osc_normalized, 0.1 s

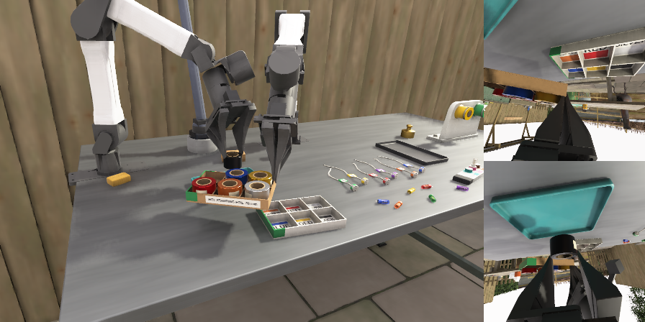R 296 -46 91, 69 1 -73, -3 100 -1, 44. L 460 -36 90, 52 -47 -71, 69 73 3, 1. Camera 894 -368 335, -80 47 -37, 50 87 2

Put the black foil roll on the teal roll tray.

[-0.012, -0.023, -0.061, -0.025, 0.014, -0.007, 0.10, 0.000, 0.000, 0.000, 0.002, 0.004, -0.002, 1.00]
